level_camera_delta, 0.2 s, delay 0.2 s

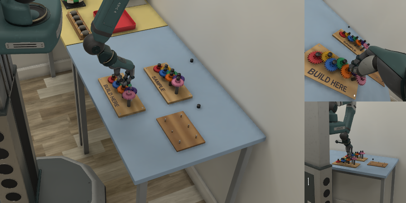R -57 1002 1215, 0 100 0, 95 0 32, 0, tips 15 43 124, 24 50 125, 6 48 124. Base. Camera 1096, 4 67 74, 100 -6 0

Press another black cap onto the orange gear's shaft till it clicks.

R501501500500500500500t501505499i499497499m500498499 B500500500
